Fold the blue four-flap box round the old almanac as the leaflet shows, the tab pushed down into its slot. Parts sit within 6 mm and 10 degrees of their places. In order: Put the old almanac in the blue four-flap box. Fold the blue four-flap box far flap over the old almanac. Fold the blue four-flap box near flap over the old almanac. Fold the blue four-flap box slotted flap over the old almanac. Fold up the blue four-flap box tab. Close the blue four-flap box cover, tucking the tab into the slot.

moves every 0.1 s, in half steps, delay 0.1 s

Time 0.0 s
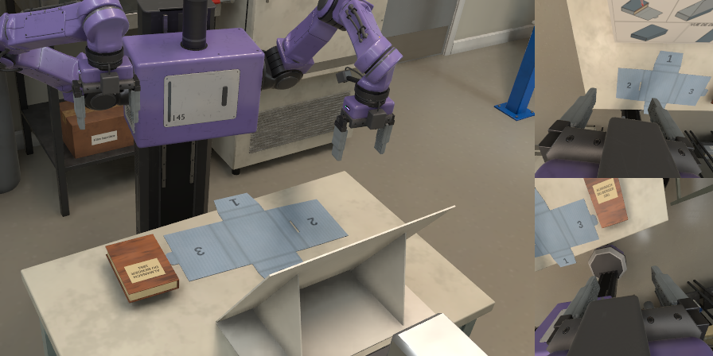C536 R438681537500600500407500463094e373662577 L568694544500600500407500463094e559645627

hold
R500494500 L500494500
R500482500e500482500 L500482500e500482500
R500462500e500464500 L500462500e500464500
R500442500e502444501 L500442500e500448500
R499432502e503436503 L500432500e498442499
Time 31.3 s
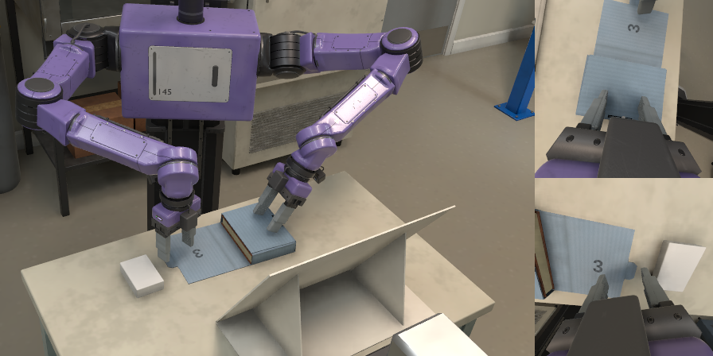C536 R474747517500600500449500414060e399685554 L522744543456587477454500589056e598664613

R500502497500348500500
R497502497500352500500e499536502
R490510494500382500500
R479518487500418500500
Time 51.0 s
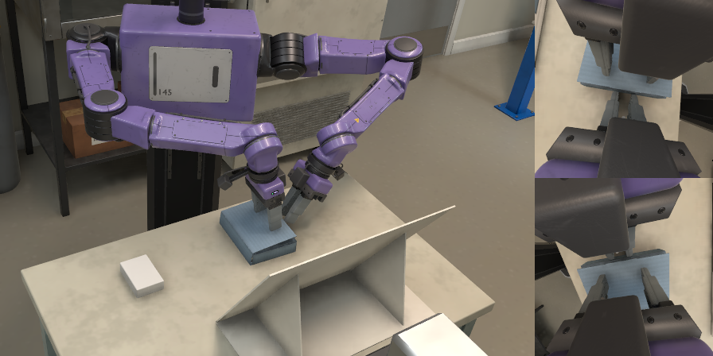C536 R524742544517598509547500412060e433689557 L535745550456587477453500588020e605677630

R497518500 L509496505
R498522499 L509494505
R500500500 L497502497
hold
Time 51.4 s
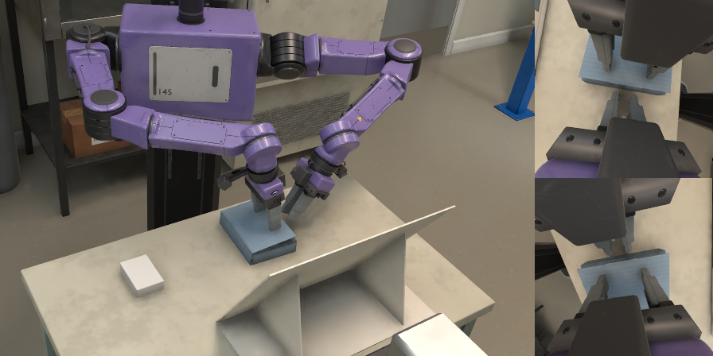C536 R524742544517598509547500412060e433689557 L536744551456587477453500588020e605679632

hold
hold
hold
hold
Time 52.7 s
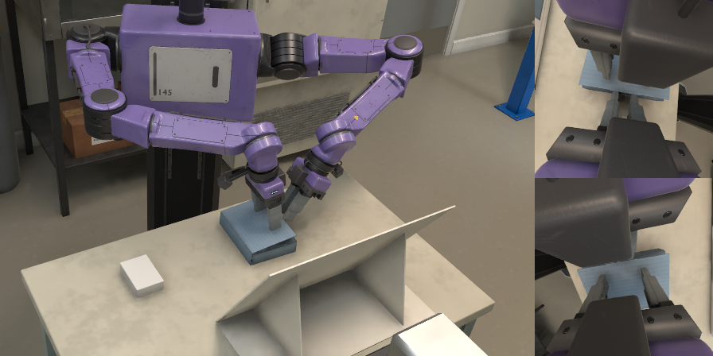C536 R524742544517598509547500412060e433688557 L533743548456586476453500588020e604673627

L512502505
R500500500 L524504512
L524504512
hold
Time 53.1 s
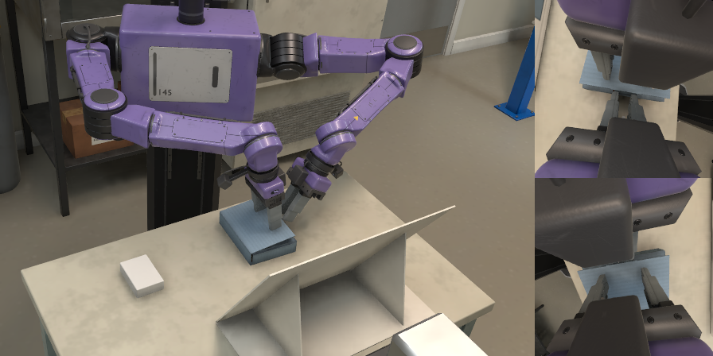C536 R524742544517598509547500412060e433688557 L535744549455586476453500588020e605677631

hold
L502500501
hold
hold
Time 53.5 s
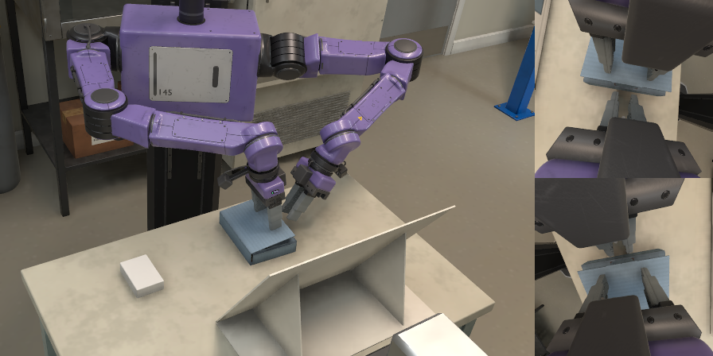C536 R524742544517598509547500412060e433688557 L536744550455586476453500588020e605678632

hold
hold
R500504500
R498508499
R498510499
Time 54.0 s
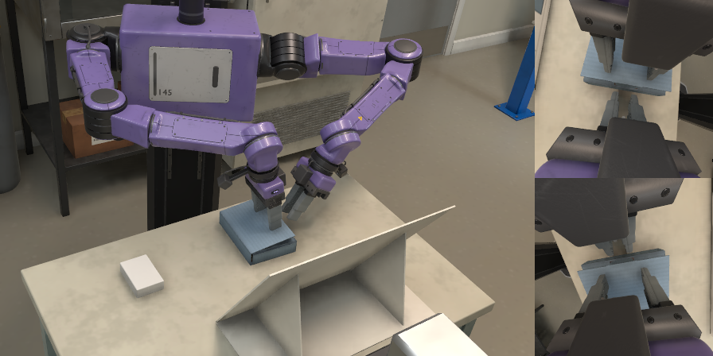C536 R524742544517598509547500412060e433688557 L536744550455586476453500588020e605678632

R497512500
R497514500
R497516500
R500500500
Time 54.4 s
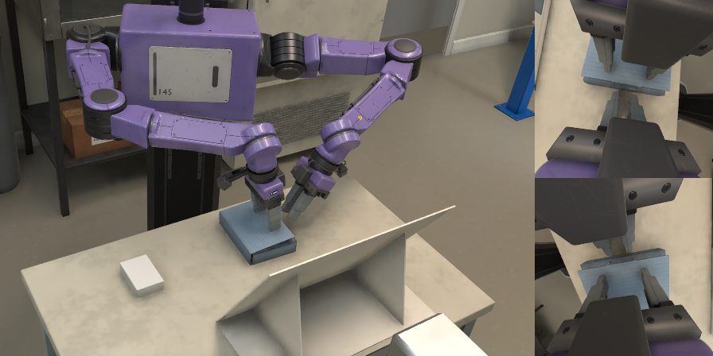C536 R524742543517598509547500412060e433688557 L536744550455586476453500588020e605678632

hold
hold
hold
hold
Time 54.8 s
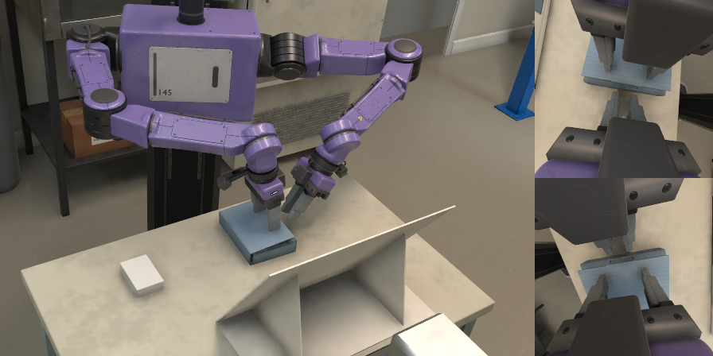C536 R524742543516598509547500412060e433688557 L536744550455586476453500588020e605678632

hold
R500500500 L502500501500500500536
R500498500 L503500500
R502498501
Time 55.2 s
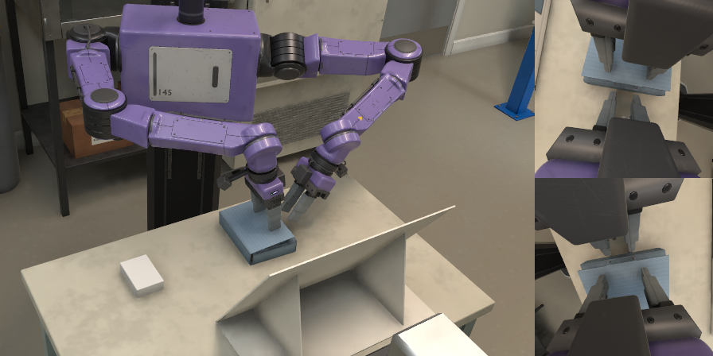C536 R524742543517598509547500412060e433688557 L536744550455586476453500588056e605679632

R503498503
R507498504
hold
R506500502
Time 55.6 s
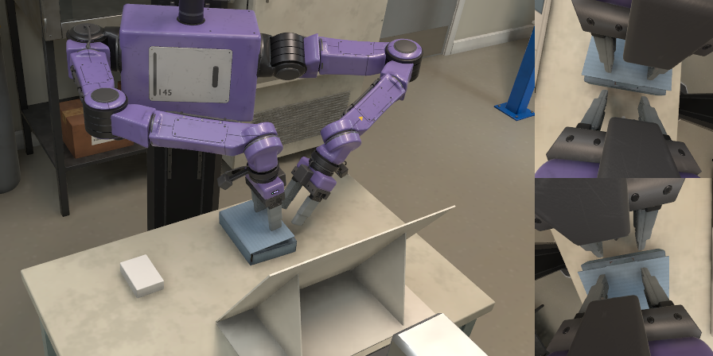C536 R525742544517598509547500412060e433688557 L536744550455586476453500588056e605679632

R503500503
hold
hold
L487506497501500498500
R498500499 L474510493
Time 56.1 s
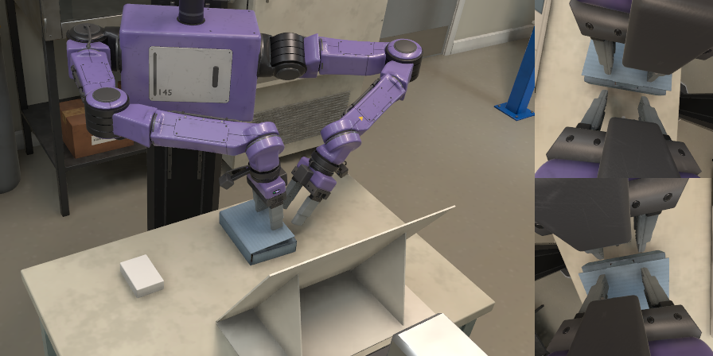C536 R525742544517598509547500412060e434688557 L536744550455586476453500588056e605678632

R497500497 L472514492
R494502498 L480516493
L490514496
L498512499
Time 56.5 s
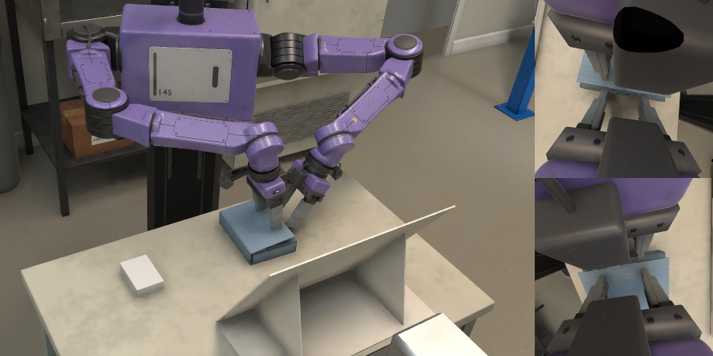C536 R525742544517598509547500412060e433688557 L533746549456587477453500588056e604673626

R500500500
L503504503
L506504505
L509502505
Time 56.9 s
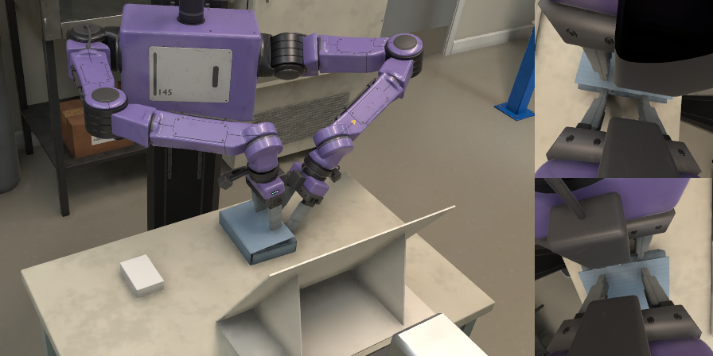C536 R524742544517598509547500412060e433688557 L533747549456587477453500588056e604673626

L507502504
hold
L500500500498500499500
hold
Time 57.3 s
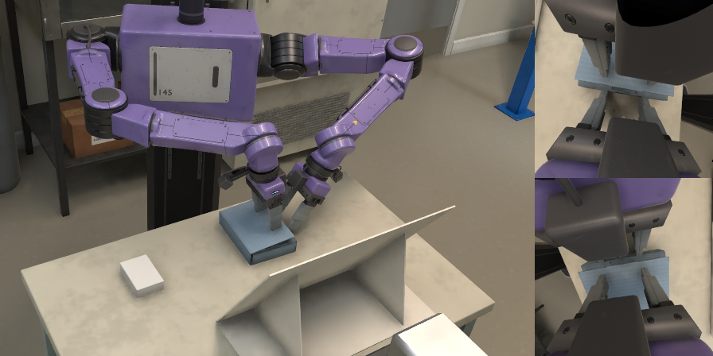C536 R524742544517598509547500412060e433688557 L534747549456587477453500588056e604674628

hold
hold
L496496499
L493492496
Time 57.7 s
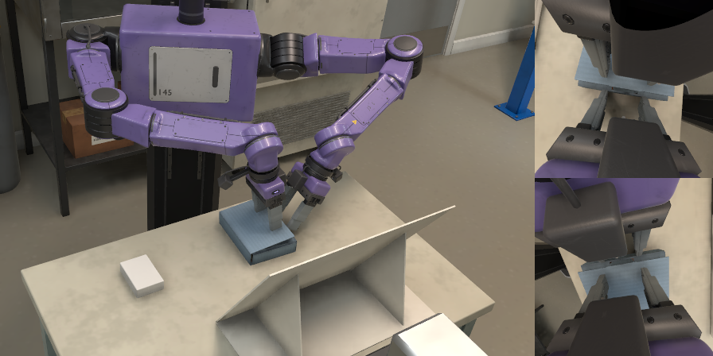C536 R524742544517598509547500412060e433688557 L534747549456587476453500588056e604674628

L491494495
L493498496
L496504499
L498506499
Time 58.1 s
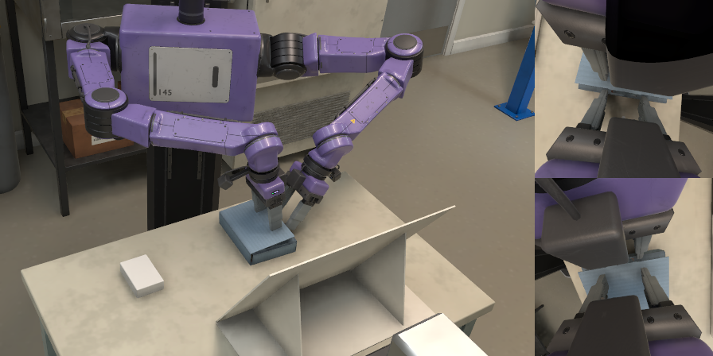C536 R524742544517598509547500412060e433688557 L533746549456587476453501588056e604673626

hold
hold
hold
L502506501
L506506502
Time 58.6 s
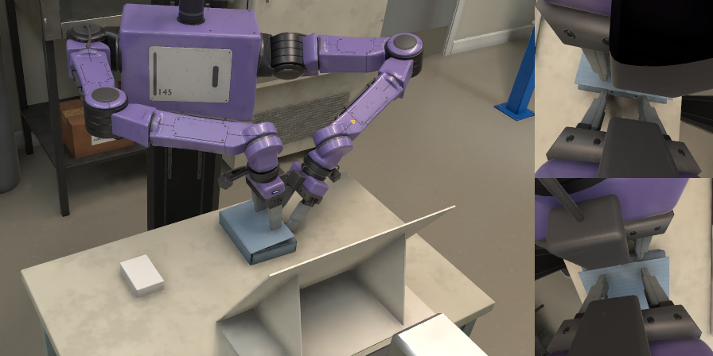C536 R524742544517598509547500412060e433688557 L533747549456587476453500588056e604673626

L507506504
L509508505
hold
L506506502
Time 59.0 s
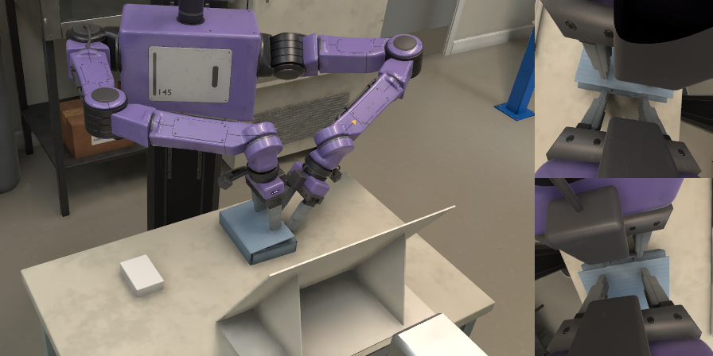C536 R524742544517598509547500412060e433688557 L533747549456586476453500588056e604674627

hold
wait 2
R500502500
R502504501
hold
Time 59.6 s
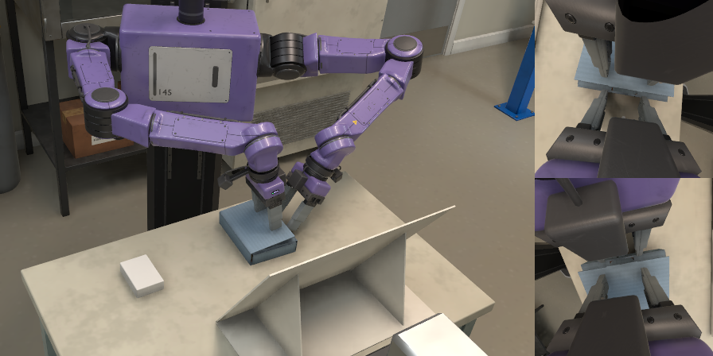C536 R524742544517598509547500412060e433688557 L534747549456586476453500588056e604674628

R502506501
R503506500
hold
hold
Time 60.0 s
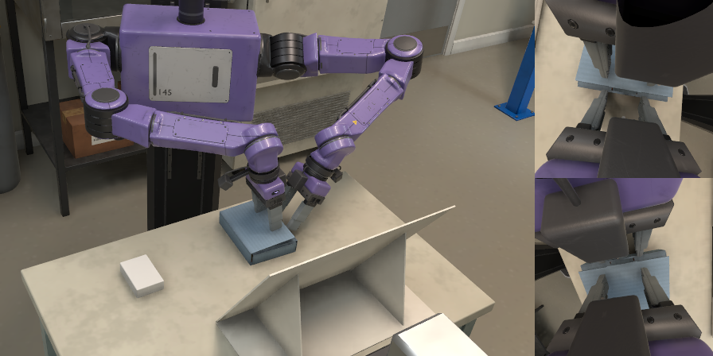C536 R525743544517598509547500412060e434688557 L534747549456587476453500588056e604674628

hold
hold
R500502500 L503500500
R502504501 L506498500
L507494501
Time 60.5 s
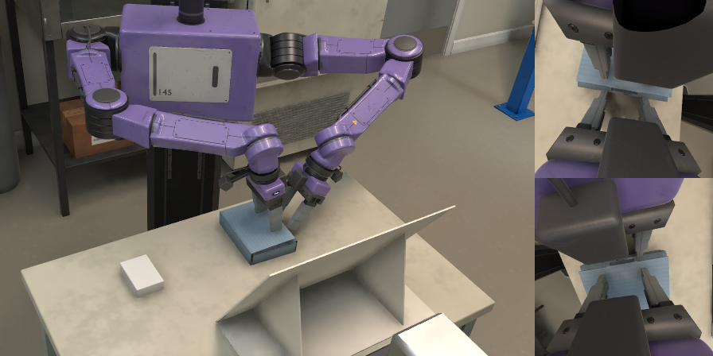C536 R525743544517598509547500412060e434688557 L534747549456587476453500588056e604675628

R502506501 L509490502
R502508501 L509488502500502500500
R502510501 L509488505
R502512501 L510488504
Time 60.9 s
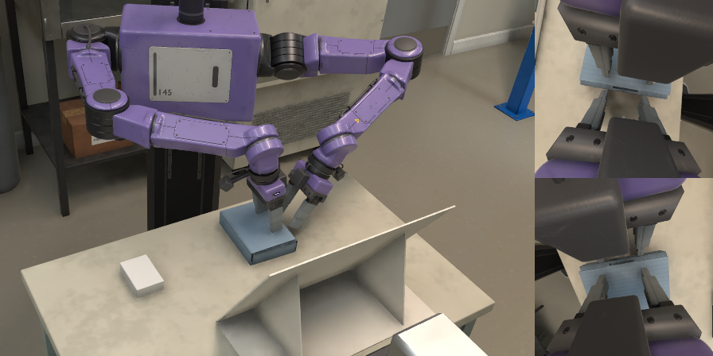C536 R525744544517598509547500412060e434688557 L535746550456587477454500589056e605676630

R500512500 L509488505
hold
hold
hold
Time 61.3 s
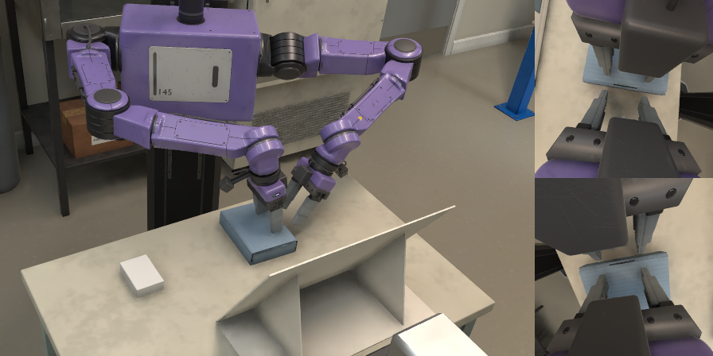C536 R525744544517598509547500412060e434688557 L537744550456587477454500589056e605678632

L501500498
hold
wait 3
R498490499 L506488502500500500513
R496470499501500498506e495488496 L515474507500500500523
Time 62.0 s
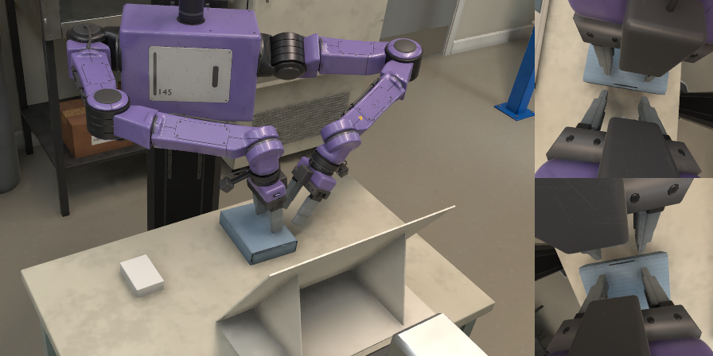C536 R525744544517598509547500412060e434688557 L537744550456587477454500589058e605679632

R484440491e482476493 L525450514
R468412482500500500509 L532430518
R450398475 L535414520
R440398469500500500504e450450488 L534412519
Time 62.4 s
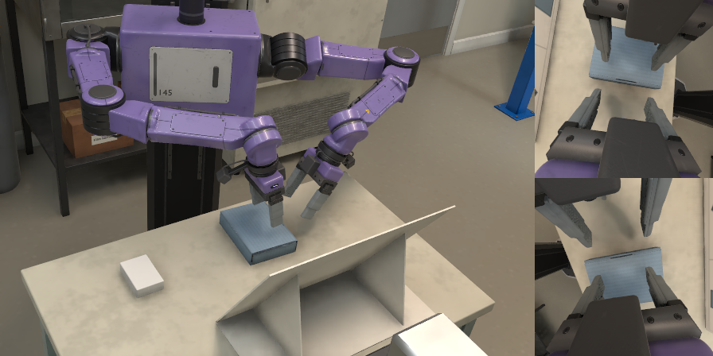C536 R522733542517598509547500412076e430683556 L541735553456586476454500589079e606689639

R442412469e453460491 L529420515
R453430475 L524436512501500498500e499510513
R469456484 L515458507
hold
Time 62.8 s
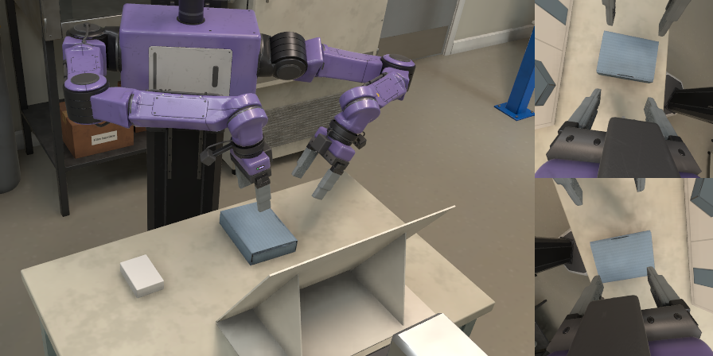C536 R514721538518598509547500412080e424678555 L545724555456587476454501589079e605692642

L503492503
hold
hold
hold
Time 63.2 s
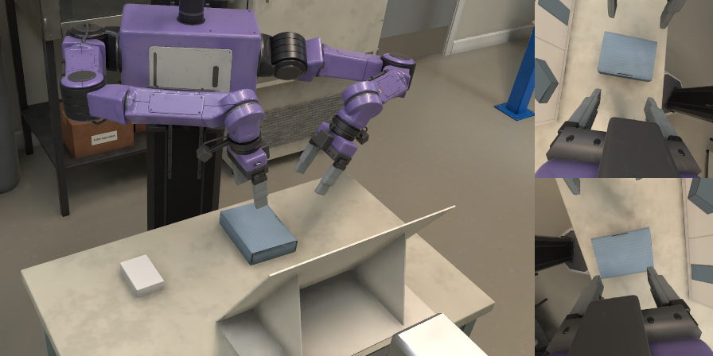C536 R513720538517598509547500412080e423677555 L546723555456587477454500589079e605692642

hold
hold
hold
hold
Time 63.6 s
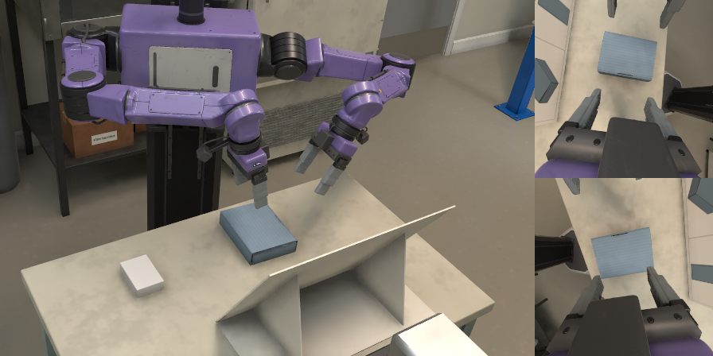C536 R513720538517598509547500412080e423677555 L546723555456587477454500589079e605692642

hold
hold
hold
hold
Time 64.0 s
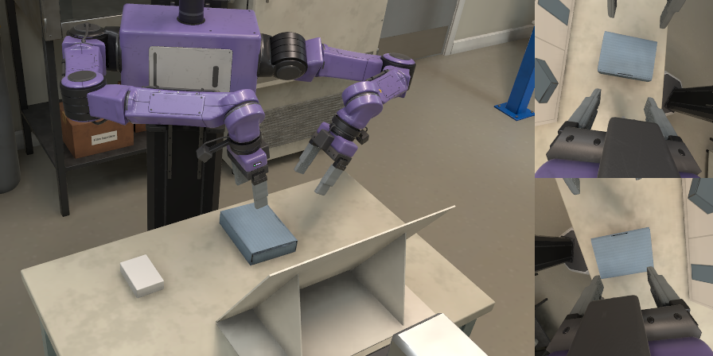C536 R513720538517598509547500412080e423677555 L546723555456587477454500589079e605692642

done
